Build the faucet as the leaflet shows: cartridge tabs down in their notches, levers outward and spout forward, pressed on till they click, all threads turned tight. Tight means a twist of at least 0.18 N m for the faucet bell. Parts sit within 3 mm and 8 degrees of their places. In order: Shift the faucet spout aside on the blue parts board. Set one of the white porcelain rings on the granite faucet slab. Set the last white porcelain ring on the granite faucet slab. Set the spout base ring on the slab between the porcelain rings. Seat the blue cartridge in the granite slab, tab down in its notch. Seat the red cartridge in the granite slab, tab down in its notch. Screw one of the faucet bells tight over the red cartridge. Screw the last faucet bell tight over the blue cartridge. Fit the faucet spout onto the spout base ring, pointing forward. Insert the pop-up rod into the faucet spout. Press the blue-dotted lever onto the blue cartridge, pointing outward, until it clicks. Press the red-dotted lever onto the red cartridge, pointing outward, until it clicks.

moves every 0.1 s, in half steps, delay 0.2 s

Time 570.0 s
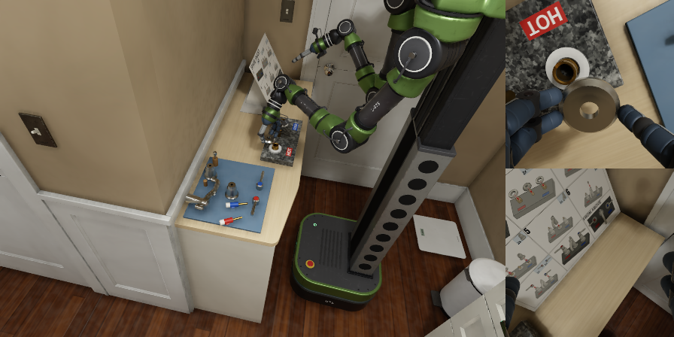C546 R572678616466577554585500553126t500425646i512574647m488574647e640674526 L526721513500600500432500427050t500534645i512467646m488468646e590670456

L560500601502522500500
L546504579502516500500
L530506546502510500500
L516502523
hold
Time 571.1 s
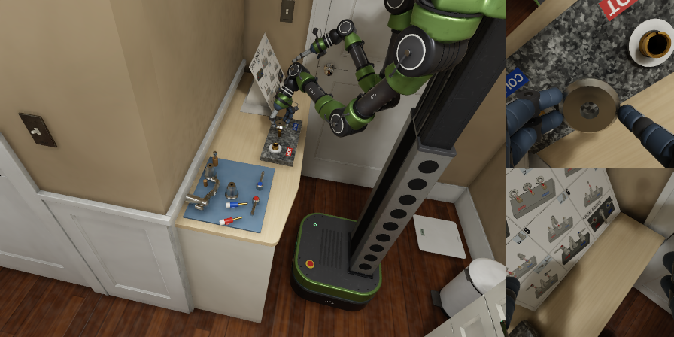C546 R572678616466577554585500553126t500425646i512574647m488574647e640674525 L540721539501600500419501441050t500534645i512467646m488468646e590665470

L504536499
L501530498
L501530498
L501538498
L501548498
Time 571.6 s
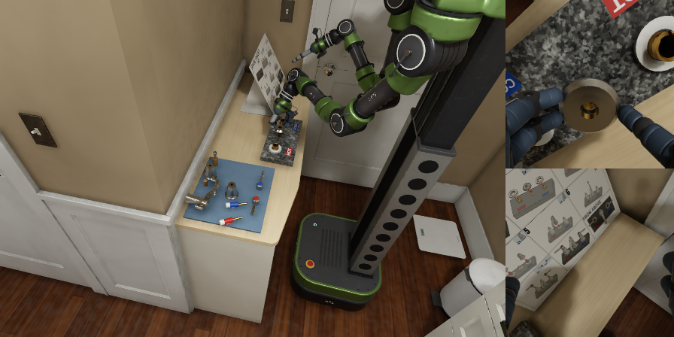C546 R572678616466577554585500553126t500425646i512574647m488574647e640674525 L540727539501600500419501441050t500534645i512467646m488468646e590664471

L501548498
L501540498
L501524498502500501500
hold
hold
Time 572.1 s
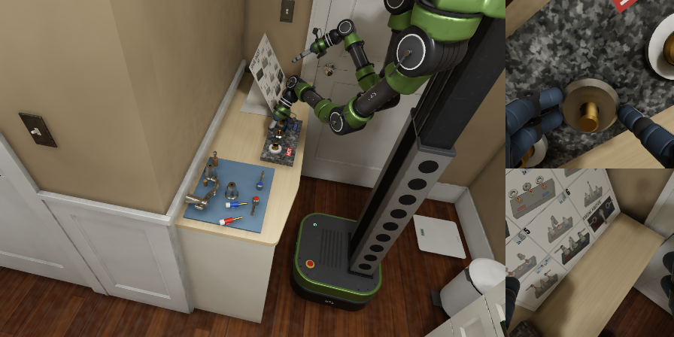C546 R572678616466577554585500553126t500425646i512574647m488574647e640674525 L540736539501600500419501441050t500534645i512467646m488468646e590664472

hold
Lt500496500i500504500
Lt500499500i500501500m500501500
Lt500501500i500499500m500499500
Lt500502500i500498500m500498500
Lt500503500i500497500m500496500
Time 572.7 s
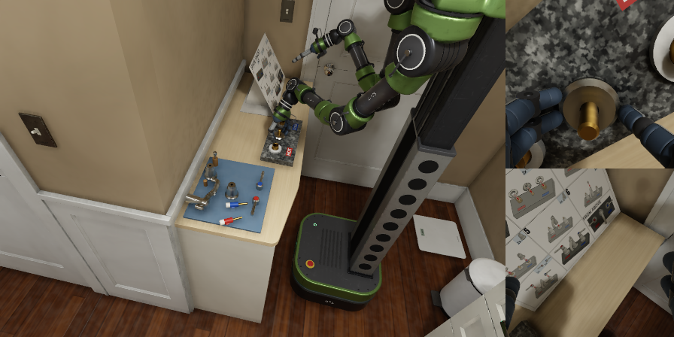C546 R572678616466577554585500553126t500425646i512574647m488574647e640674525 L541737539501600501419501441051t500535645i512466647m488468646e590664472

Lt500504500i500496500m500496500
Li500497500
hold
L501496498
L501476498m500499500
L501452496
L495428481500498500500m500499500
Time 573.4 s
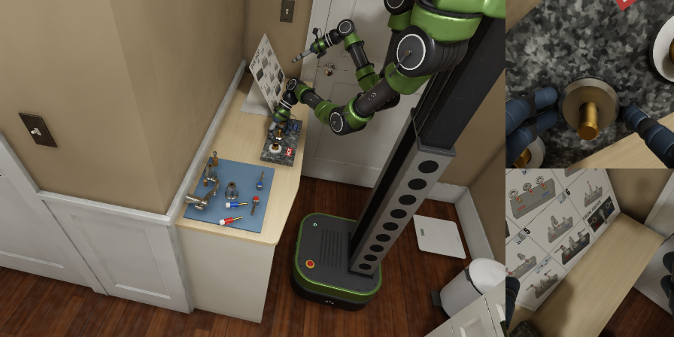C546 R572678616466577554585500553126t500425646i512574647m488574647e640674525 L540737539501600501419501441060t500539645i512462647m488463647e590664472

L486418458500492500500
L474430426500482500500
L463448398500470502500
L457470377500464502500
L453482367500460502500
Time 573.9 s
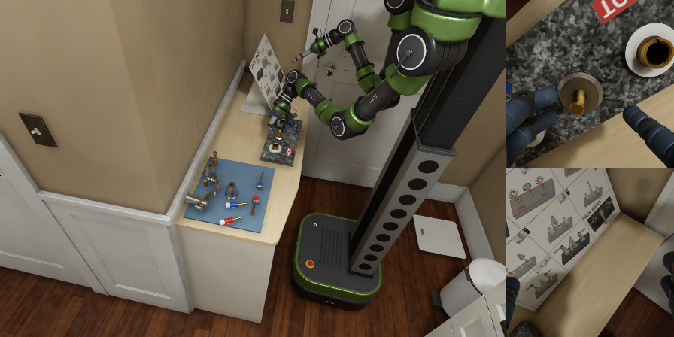C546 R572678616466577554585500553126t500425646i512574647m488574647e640674525 L539725534500600502421501438060t500539645i512462647m488462646e591666467

L453490365500458502500
L453494365500458502500
L453496365500458502500
L453498365500458502500
L451500366499458502500
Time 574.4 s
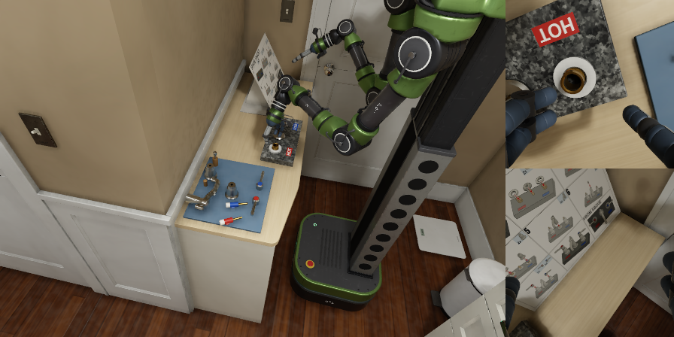C546 R572678616466577554585500553126t500425646i512574647m488574647e640674526 L530721512499600502438501422060t500539645i512462647m488462646e592671453

L453502365499458502500
L451504366499460502500
L453506365501460504500
L451508366501460504500
L453510367501458504500
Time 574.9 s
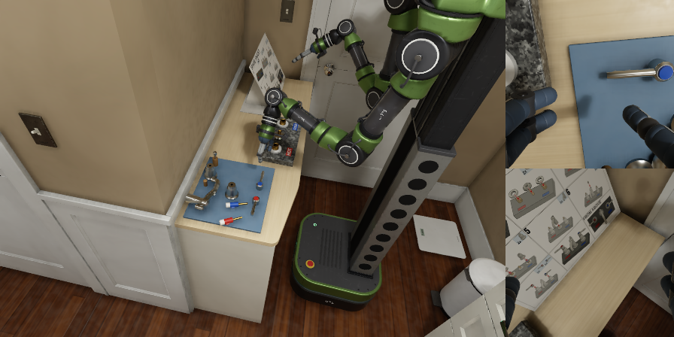C546 R572678616466577554585500553126t500425646i512574647m488574647e640674526 L519721483497600502465501406060t500539645i512462647m488462646e593673444

L453512367500458502500
L453514367500458502500
L452518372499460502500
L456524377499462502500
L465528399499468502500
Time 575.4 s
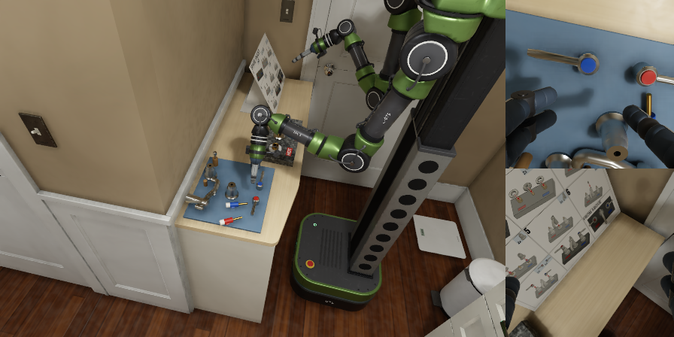C546 R572678616466577554585500553126t500425646i512574647m488574647e640674526 L509724457495600503493502400060t500539645i512462647m488462646e592673438

L475530424500476502500
L485522454500486502500
hold
hold
hold
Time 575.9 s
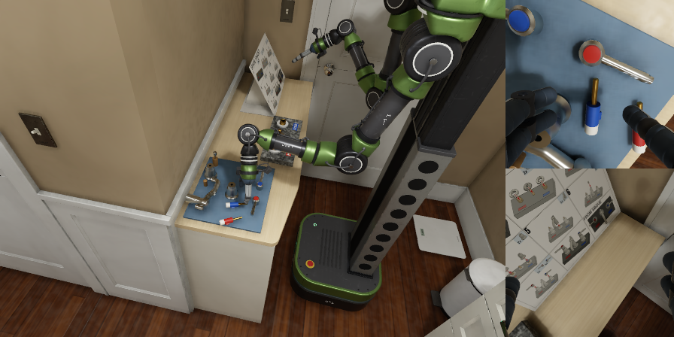C546 R572678616466577554585500553126t500425646i512574647m488574647e640674526 L502729438494600502514503401060t500539645i512462647m488462646e588673436

hold
L502510500t500492500i500508500m500508500
L502520500t500488500i500512500m500512500
L502530501t500488500i500512500m500512500
L502534501t500488500i500512500m500512500
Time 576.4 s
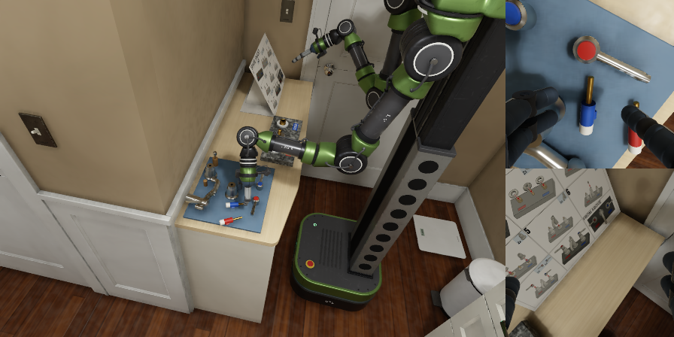C546 R572678616466577554585500553126t500425646i512574647m488574647e640674525 L502730437493600501515502401053t500536645i512465647m488465647e587673435

L502534501499498502500t500496499i500504499m500503499
L500534500t500484495i500513497m500513497
L500534500t500498500i500502500m500502500
L500534500t500487496i500511497m500511497
L500534500t500503502i500499501m500499501
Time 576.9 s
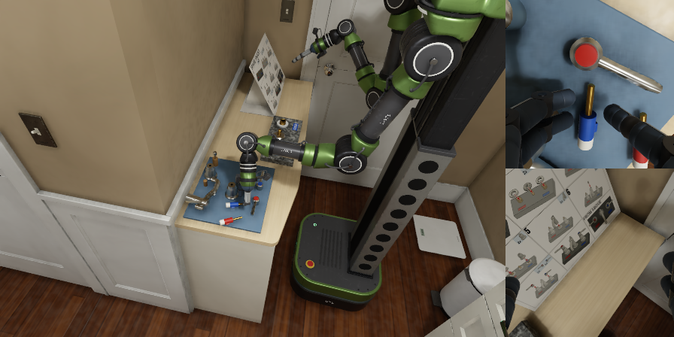C546 R572678616466577554585500553126t500425646i512574647m488574647e640674525 L502737437493600501515502401020t500518643i512481645m488481645e587673436

L502530500t500493498i500507498m500506498
L502522500t500506503i500496502m500496502
hold
Lm500496502
hold
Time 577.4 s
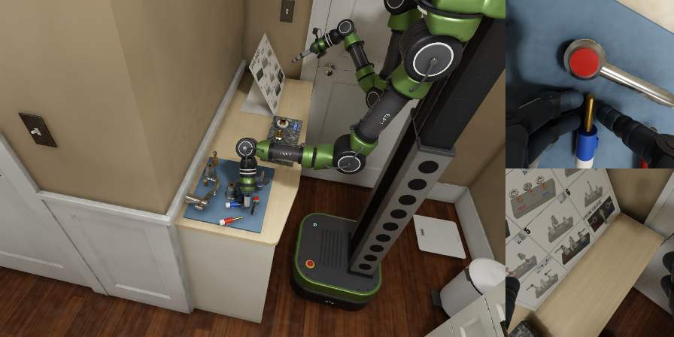C546 R572678616466577554585500553126t500425646i512574647m488574647e640674526 L502743437493600501515502401015t500516644i512484645m488484645e586672436

L502502500t500503501i500497501
Lt500503501
Lt500498501i500502501m500504500
Lt500497501i500503501m500505500
Lt500496500i500504500m500505500
Lt500495500i500505500m500505500
Lt500495500i500505500m500505500
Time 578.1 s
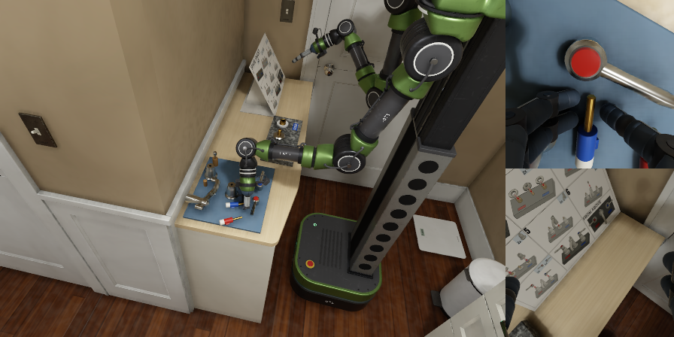C546 R572678616466577554585500553126t500425646i512574647m488574647e640674526 L501743438492600501515502401017t500517646i512483647m488484647e586672436

Lt500495500i500505500m500505500
Lt500495500i500505500m500505500
Lt500499500i500505500m500501500
Lt500497499i500502499m500502499
Lt500493496i500505497m500506497
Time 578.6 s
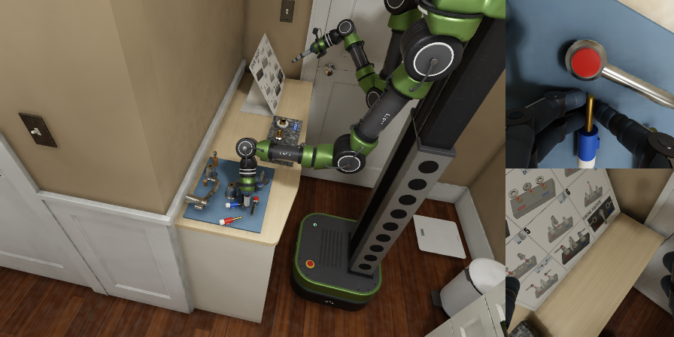C546 R572678616466577554585500553126t500425646i512574647m488574647e640674526 L501743438492600501515502401006t500512646i512488647m488489647e586672436

Lt500488494i500508496m500510495
Lt500487494i500509496m500511495
Lt500488495m500510496
hold
hold
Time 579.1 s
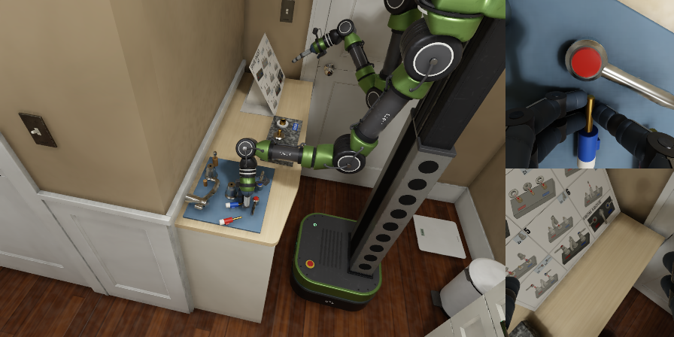C546 R572678616466577554585500553126t500425646i512574647m488574647e640674526 L501743438493600501515502401003t500510645i512490646m488491646e586672436

L502480500
L502460500500500502500
L505440505505500511500
L510434514513500519500
L520434530525496527500
L526436547538492530500
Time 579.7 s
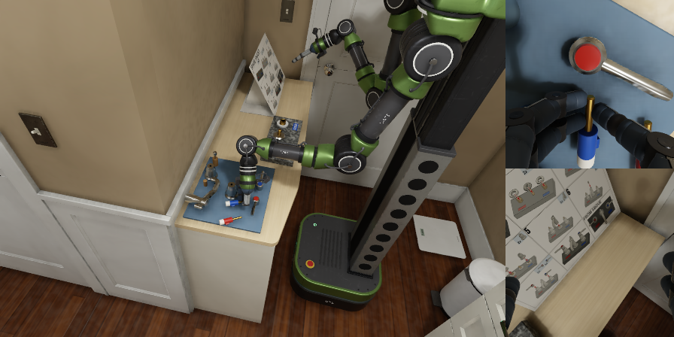C546 R572678616466577554585500553126t500425646i512574647m488574647e640674526 L501739438491600501515502401003t500510645i512490646m488490646e587673436

L533440566550490529500
L536444580558488525500
L539450593560490518500
L541456601563490511500
L543462609563492505500
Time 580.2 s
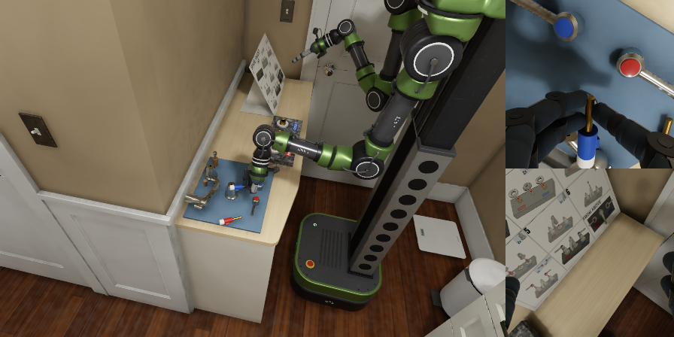C546 R572678616466577554585500553126t500425646i512574647m488574647e640674525 L505728446474594521517526405003t500510645i512490646m488490646e602675432

L544466611565492498500
L545470615564492493500
L546474614565492486500
L546478614563492480500
L545480615562494477500
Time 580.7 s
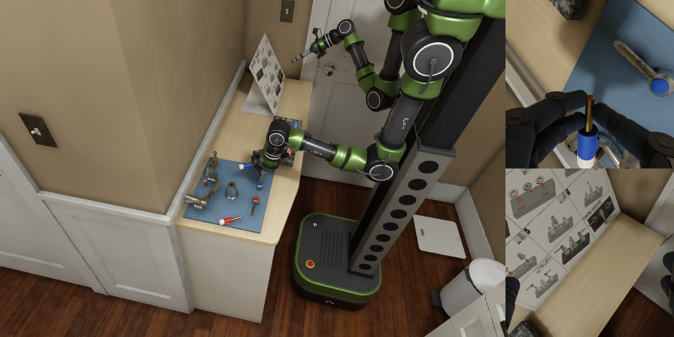C546 R572678616466577554585500553126t500425646i512574647m488574647e640674526 L513719470466574558521566428003t500510645i512490646m488490646e612675430

L545484615559494471500
L545486615556496468500
L542488613553496462500
L542490611550498459500
L541490609547498456500
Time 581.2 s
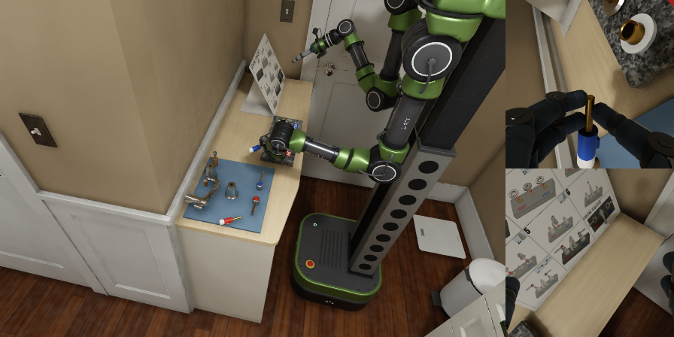C546 R572678616466577554585500553126t500425646i512574647m488574647e640674526 L522714493472550582536584461003t500510645i512490646m488490646e614675429

L541492609544500452500
L541492607541500449500
L541494607538500445500
L538496606534500444500
L538496604531502443500
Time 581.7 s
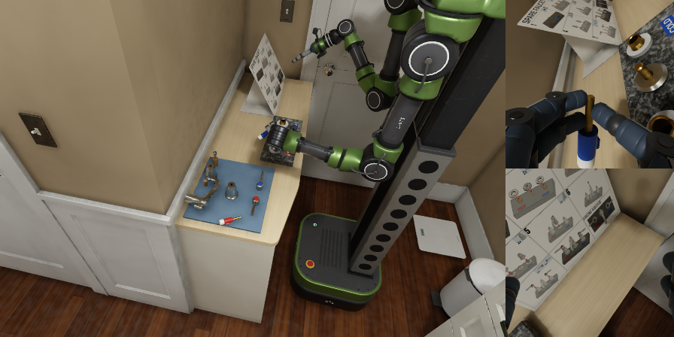C546 R572678616466577554585500553126t500425646i512574647m488574647e640674526 L530712516483529594561578488003t500510645i512490646m488490646e608675431

L539498602527502440500
L537498602524502439500
L537500600520502438500
L536500598516504438500
L538500596511504437500
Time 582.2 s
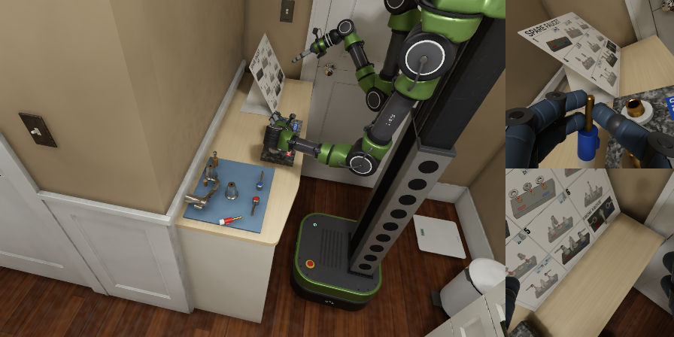C546 R572678616466577554585500553126t500425646i512574647m488574647e640674526 L537711535490514598585553501003t500510645i512490646m488490646e599675437

L535502592510504440500
L532504579506502449500
L525508560503502462500
L517506535499502478500t500489495m500511495
L510502516499502488500
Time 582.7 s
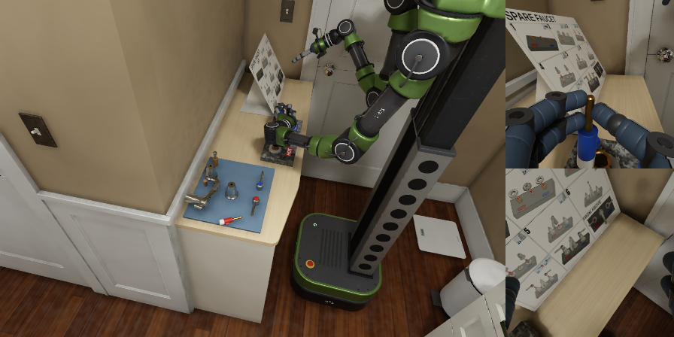C546 R572678616466577554585500553126t500425646i512574647m488574647e640674526 L545711556497507600599510503003t500510645i512490646m488490646e589672448

hold
hold
hold
L502514500499496504500
L500528500498494507500
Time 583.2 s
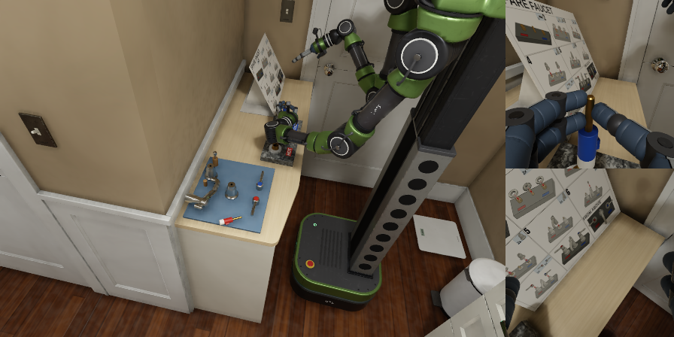C546 R572678616466577554585500553126t500425646i512574647m488574647e640674525 L547712561498507600600499502003t500510645i512490646m488491646e587670451

L502534500496494507500
L501532498
L501528498
L501528498
L501528498500498500500
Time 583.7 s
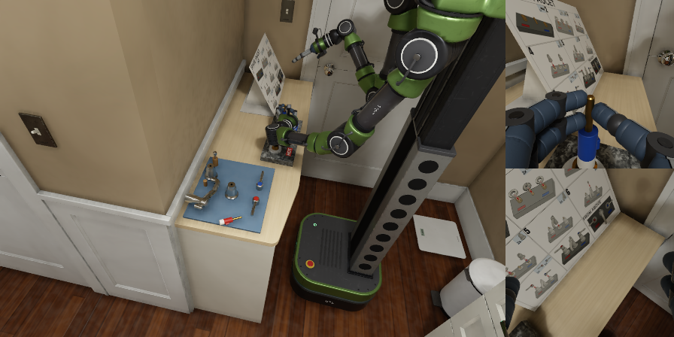C546 R572678616466577554585500553126t500425646i512574647m488574647e640674526 L546717561495509599600503504003t500510645i512490646m488491646e587670452

L501526498
L501520498
hold
hold
hold
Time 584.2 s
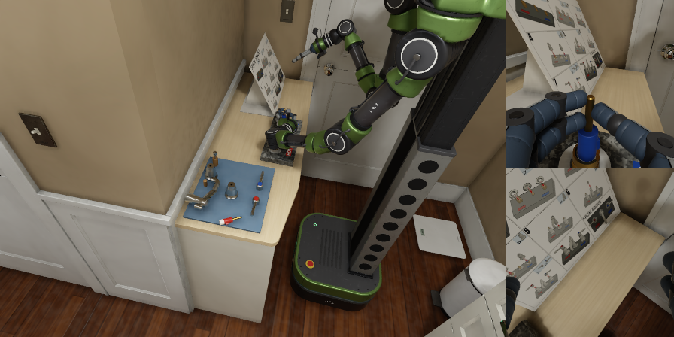C546 R572678616466577554585500553126t500425646i512574647m488574647e640674526 L546722561495509599600503505003t500510645i512490646m488491646e584669454

hold
Lt500495498i500504499m500506498
Lt500501500i500501500m500501500
L502498500498498500500t500501500i500499500m500498500
L502498500496496501500t500502500i500497500m500497500
L504500499494494501500t500503500i500496500m500496500
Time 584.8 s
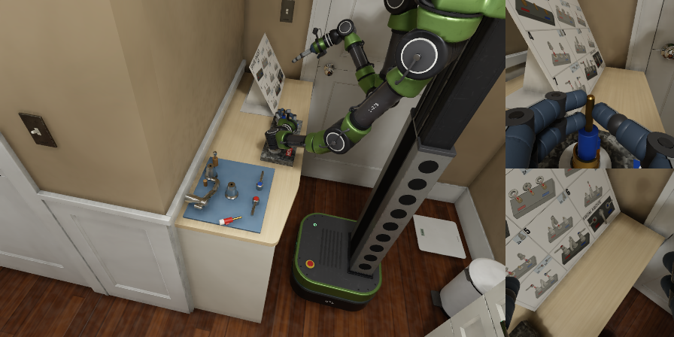C546 R572678616466577554585500553126t500425646i512574647m488574647e640674525 L546722561494509599600503505004t500511645i512489646m488490647e584669455

L504500499490488502500t500508500i500492500m500491500
L506500499482478502500t500511500i500490500m500489500
L506498499472468503500t500510500
L506498501465462500500i500495500m500494500
L506498501463458499500
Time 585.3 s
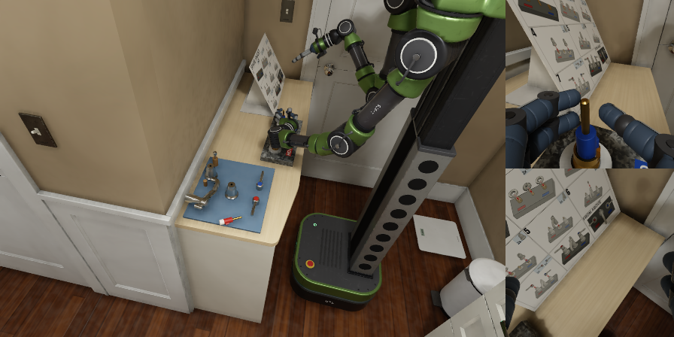C546 R572678616466577554585500553126t500425646i512574647m488574647e640674526 L546723561489514598599504511020t500519645i512482646m488482647e588671451

L506498501464456494500
L504500501465454492500i500499500
L505500503466454488500
L505500503465454484500
L505500503467456481500
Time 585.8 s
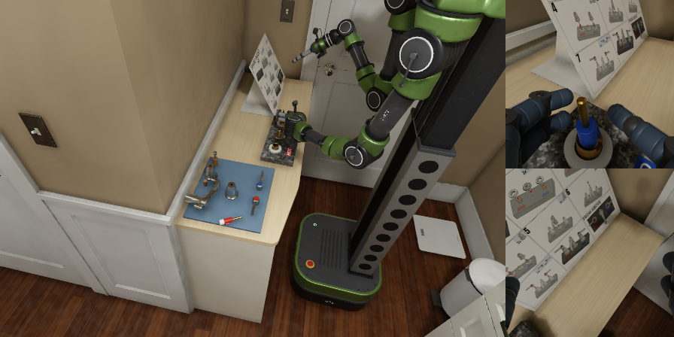C546 R572678616466577554585500553126t500425646i512574647m488574647e640674526 L547724561464538585593508536032t500525645i512477646m488476647e600674442

L505502503470454479500
L503502503472454476500
L503504503474454471500
L503504503476454469500
L503506503480454468500
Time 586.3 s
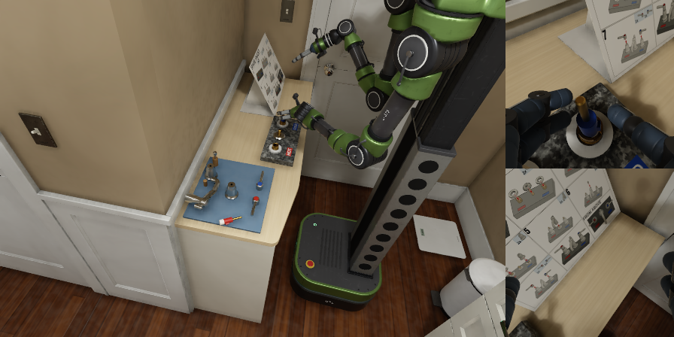C546 R572678616466577554585500553126t500425646i512574647m488574647e640674526 L547725562447560560579509561032t500525645i512476646m488476647e602674443

L503508503482454467500
L501508504484454467500
L500508502488456466500
L500506502490458467500
L502506500493466473500
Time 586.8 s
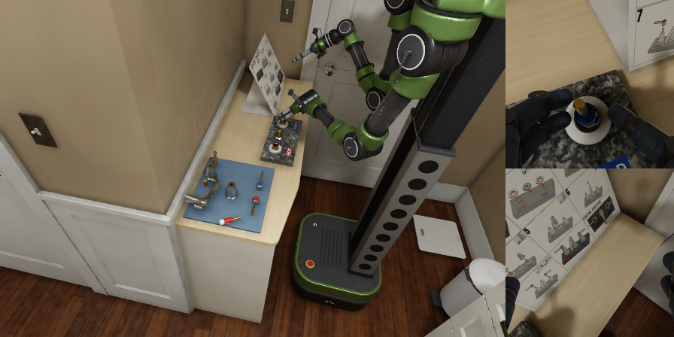C546 R572678616466577554585500553126t500425646i512574647m488574647e640674526 L547727562448578534558504581032t500525645i512476646m488476647e600673450

L502504500495476481500
L502502500499486488500
hold
L501498498
hold
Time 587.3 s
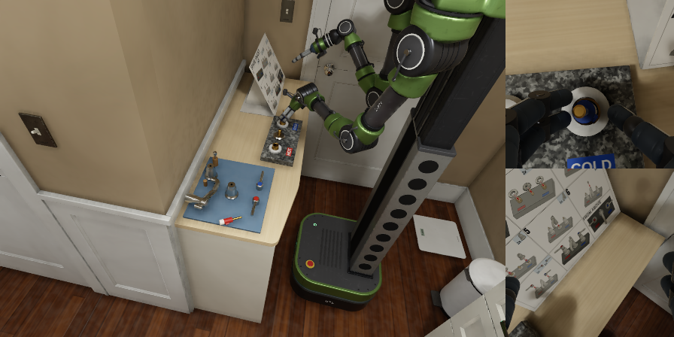C546 R572678616466577554585500553126t500425646i512574647m488574647e640674526 L547729563457588519540500592032t500525645i512476646m488476647e598671457

hold
L501498496t500496500i500505500m500505500
L501496496
Lt500496500m500505500
Lt500496500i500505500m500505500
Lt500496500i500504500m500505500
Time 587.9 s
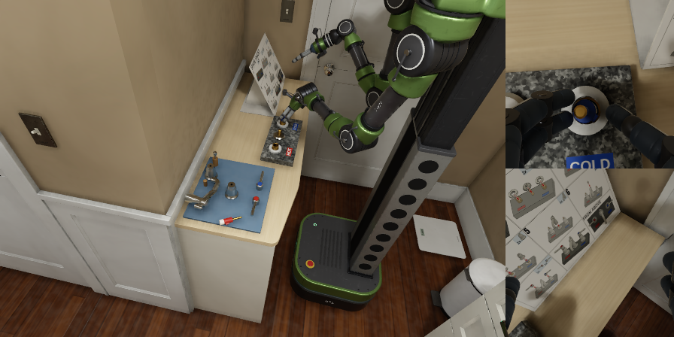C546 R572678616466577554585500553126t500425646i512574647m488574647e640674526 L547728562458589519539499592026t500522645i512479646m488479647e598671456

Lt500496500i500505500m500505500
Lt500496500i500505500m500505500
Lt500496500i500505500m500505500
Lt500501500i500501500m500501500
Lt500497499i500503499m500503499
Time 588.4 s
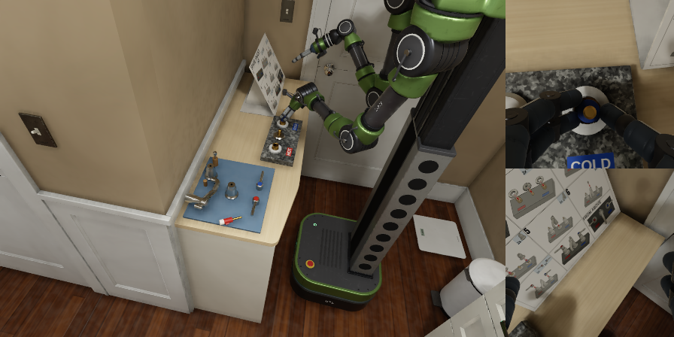C546 R572678616466577554585500553126t500425646i512574647m488574647e640674526 L547728562457589519539499592016t500517645i512485646m488485647e598671456

L501500498500504502500t500492497i500505497m500506497
L501500496500514502500t500489496i500507497m500508497
L501498494500524502500m500508497
L501498494500536502500i500507497m500508497
L501498494501542504500
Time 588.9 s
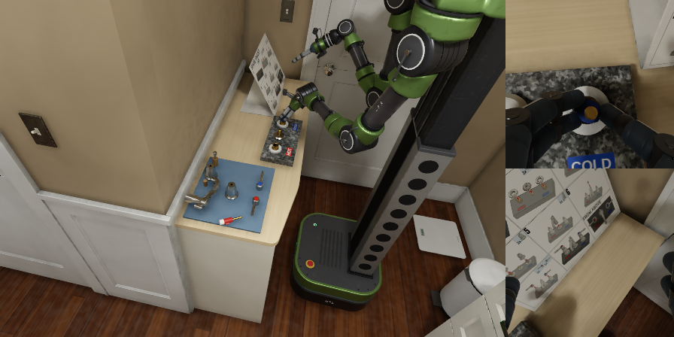C546 R572678616466577554585500553126t500425646i512574647m488574647e640674526 L547728562457588519540499592012t500516645i512487646m488486647e598671456

L501498494501548504500
L501498494500548502500i500507498
L501498494500550502500
L499498496500548500500
L499498496502550500500
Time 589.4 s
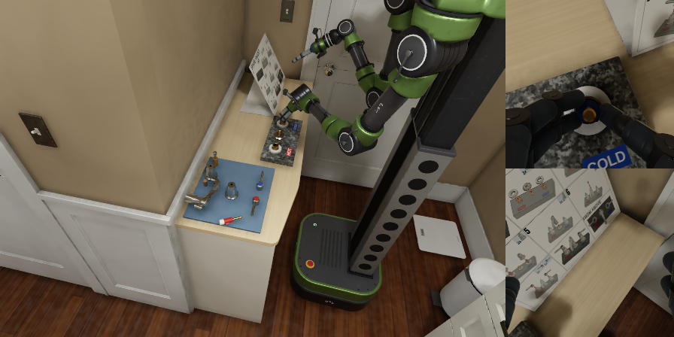C546 R572678616466577554585500553126t500425646i512574647m488574647e640674526 L547728562462588529561500579012t500515645i512487646m488487646e596671454

L499496496502548500500
L499496494502548500500
L499496494500546500500
L499498496500540500500
L499498496500530500500
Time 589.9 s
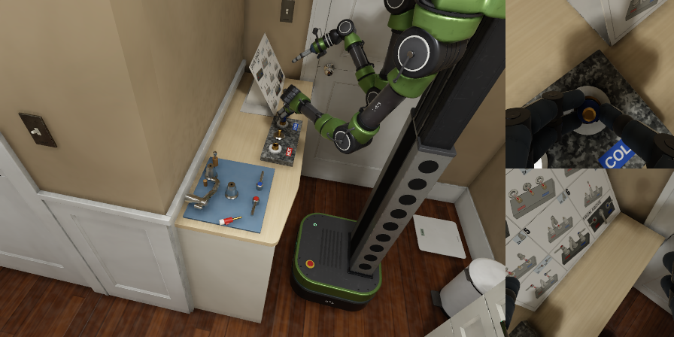C546 R572678616466577554585500553126t500425646i512574647m488574647e640674526 L547728561475587542586500552012t500515645i512487646m488487646e592670456

hold
hold
hold
hold
L502504500496500499500
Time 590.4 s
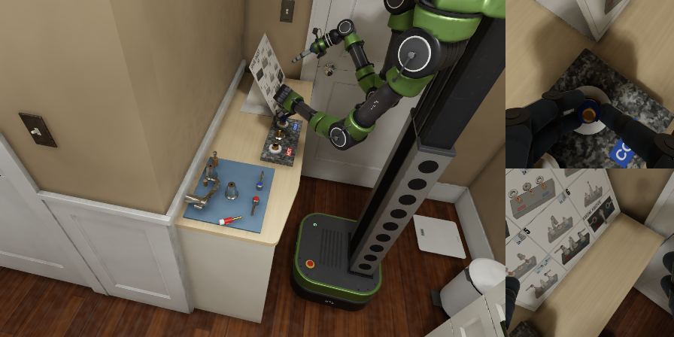C546 R572678616466577554585500553126t500425646i512574647m488574647e640674526 L547728561483587546594500534012t500515645i512487646m488487646e589669459

L502508500494500499500
L502512501492500500500
L502512500
L502508500496500501500
hold
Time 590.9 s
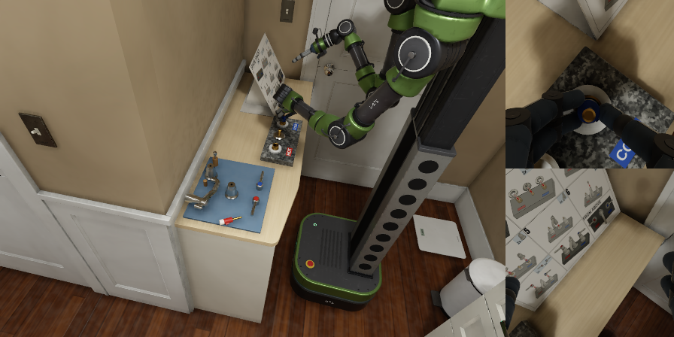C546 R572678616466577554585500553126t500425646i512574647m488574647e640674525 L547729561484588544594501534012t500515645i512487646m488487646e588668460

hold
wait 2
Lt500495499i500504499m500504499
L501504498t500500501i500500501m500500501
Lt500502500i500498500m500498500
Lt500503500i500497500m500497500
